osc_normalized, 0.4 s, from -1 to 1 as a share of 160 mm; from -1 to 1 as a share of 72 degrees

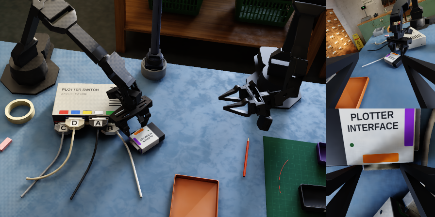R 311 -52 763, 16 14 -98, 67 -74 0, 57. L 334 220 954, 14 -98 -17, -92 -7 -38, 66. Camera 1129 -4 1835, -65 3 -76, -2 100 6

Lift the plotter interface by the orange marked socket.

[0.015, 0.002, 0.000, 0.007, -0.001, -0.004, -0.02, 0.000, 0.000, 0.000, 0.000, 0.000, 0.000, -1.00]
